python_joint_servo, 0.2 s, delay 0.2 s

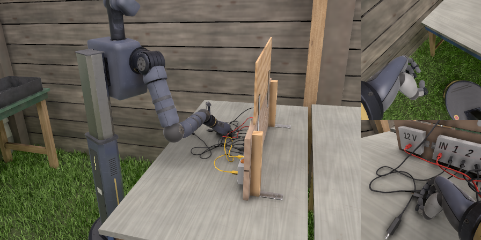R joints -6 28 -18 103 -10 -54 96, 498 -282 -4, 39 32 -86, 62 -79 -1, 1, tips 18 34 106, 19 57 107, 6 43 67, -10 41 59, -21 39 54. L joints -4 40 18 125 57 -100 28, 387 332 191, -26 -33 -91, -95 -8 31, 14, tips 17 -27 106, 17 -67 107, 7 -43 74, -10 -40 66, -21 -39 60. Torso joints 785. Base. Camera -826 -1468 828, 60 71 -38, 75 -66 -5
right.servo_j([-0.107, 0.490, -0.309, 1.790, -0.166, -0.941, 1.670])
right.gripper.move(0.001)
right.move_thumb(0.018, 0.034, 0.106)
right.move_index(0.019, 0.057, 0.107)
right.move_middle(0.006, 0.043, 0.067)
right.move_ring(-0.010, 0.041, 0.059)
right.move_little(-0.021, 0.039, 0.054)
left.servo_j([-0.062, 0.697, 0.315, 2.175, 0.994, -1.738, 0.488])
left.gripper.move(0.014)
left.move_thumb(0.017, -0.027, 0.106)
left.move_index(0.017, -0.067, 0.107)
left.move_middle(0.007, -0.043, 0.074)
left.move_ring(-0.010, -0.040, 0.066)
left.move_little(-0.021, -0.039, 0.060)
torso.move(0.785)
base.move(0.000, 0.000, 0.000)

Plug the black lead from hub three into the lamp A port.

right.servo_j([-0.100, 0.516, -0.310, 1.852, -0.126, -1.012, 1.669])
right.gripper.move(0.000)
right.move_thumb(0.020, 0.054, 0.094)
right.move_index(0.023, 0.037, 0.095)
right.move_middle(0.006, 0.044, 0.063)
right.move_ring(-0.010, 0.041, 0.057)
right.move_little(-0.021, 0.041, 0.051)
left.servo_j([-0.062, 0.698, 0.317, 2.176, 0.996, -1.740, 0.488])
left.move_middle(0.007, -0.044, 0.074)
left.move_little(-0.021, -0.040, 0.059)
